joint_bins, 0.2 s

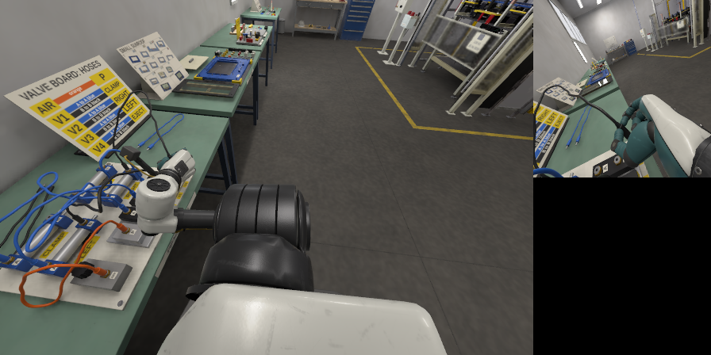R joints -6 29 129 -43 -104 136, 342 -478 167, 70 -54 -47, -58 -81 7, 2, tips 22 34 107, 19 56 108, 7 45 62, -10 43 56, -22 42 51. Torso joints 340. Base. Head -85 49. Camera 15 -79 577, 3 -65 -76, -100 -9 4

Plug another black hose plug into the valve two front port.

128 129 128 129 128 129 0 128 128 128 128 128 128 128 128 128 128 128 128 128 128 128 128 121 155 128 128 128
